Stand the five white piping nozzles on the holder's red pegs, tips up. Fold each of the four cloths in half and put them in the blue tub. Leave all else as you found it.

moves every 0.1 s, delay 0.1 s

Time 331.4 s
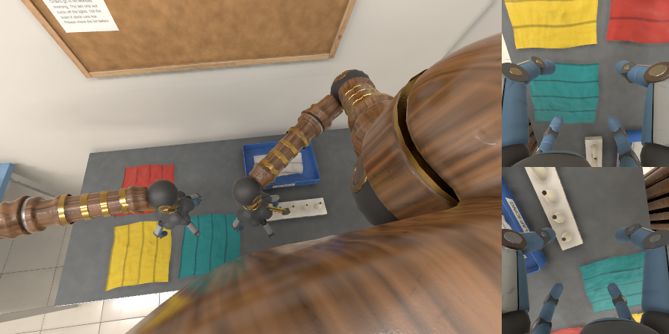C564 R507713299514599499417512446138t500421679i579500679m500579679r421500679e573615367 L431713297489599500426491567140t500580679i579500679m500421679r421500679e350605264 E472564

R480522468499488499500 L476521467499501503500
R483522472499490499500 L480522471499501503500
R486522477499492499500 L483522475500500503500
R490522483500494500500 L487522480500500502500
R493521487500495500500 L491521485
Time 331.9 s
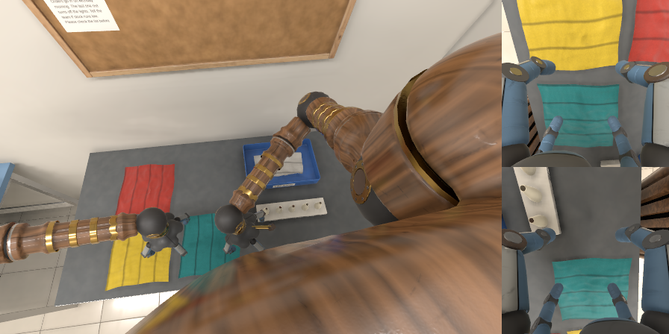C564 R497725285518598501430513430139t500421679i579500679m500579679r421500679e551629361 L419725282484599500427488568140t500580679i579500679m500421679r421500679e345605252 E472564

R496520491 L495520490500501501500e503513489
R498519494499498501500 L498519494e505522479
R500519497 L499518497500500501500e506525475
R501518499 L501518499e508523478
R501518499 L502518500e509522480
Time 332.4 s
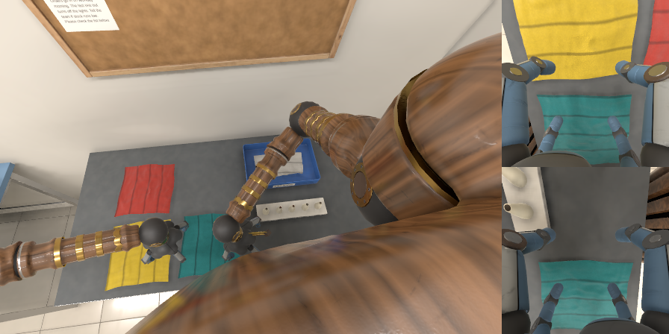C564 R495736281518598501433513427139t500421679i579500679m500579679r421500679e546635357 L417736278483599500428487568140t500580679i579500679m500421679r421500679e347613243 E472564

R501518500 L501518500e509522479
R501518500 L501517500e509520480
R501516500 L501516499e510518482
R501514499 L501514499e509516484
R501513499 L501513499e509515485
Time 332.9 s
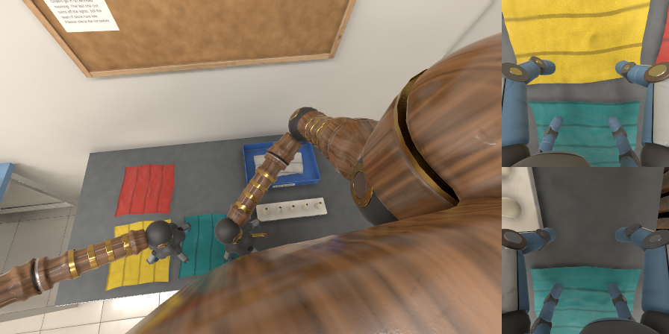C564 R495746281517598501433513427139t500421679i579500679m500579679r421500679e545638354 L417746278483598500428487568140t500580679i579500679m500421679r421500679e352625232 E472564

R501511500 L501510500e508512488
R501508500 L501508500e507510490
R501506500 L501506500e505507493
R501504500 L501504499e504505495
R501502499 L501502499e502503498
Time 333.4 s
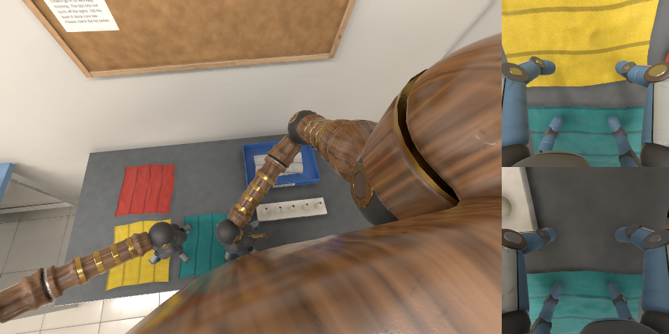C564 R495751281517598501433513427139t500421679i579500679m500579679r421500679e545639352 L417751279483598500428487568140t500580679i579500679m500421679r421500679e355631226 E472564

Le501501500
hold
hold
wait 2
R502500500 L502499500
R502500501
